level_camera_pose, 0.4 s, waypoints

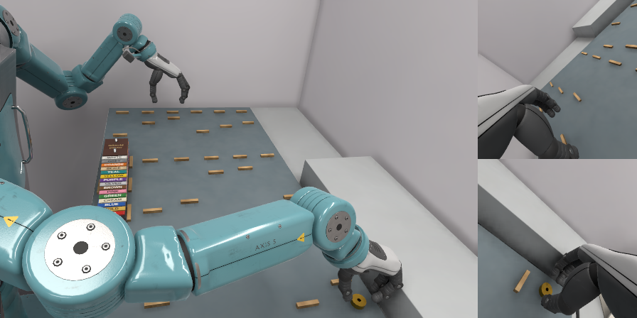R 257 467 363, 11 99 1, 99 -11 12, 33, tips 15 22 125, 24 72 125, 6 66 125. L -175 407 975, 1 100 -1, -97 1 -24, 66, tips 15 -7 124, 21 -87 126, 4 -87 125. Base. Camera 512, 5 52 85, 99 -10 0
R564617341511599501599489512033t500500500i500500500m500500500 L456602494501600499403501476066t500500500i500500500m500500500 B500500500

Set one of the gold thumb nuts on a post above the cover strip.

R564618341506600501599494513046t500498500i500502500m500526500 L457602494501600501403501475065i501500500m499499500
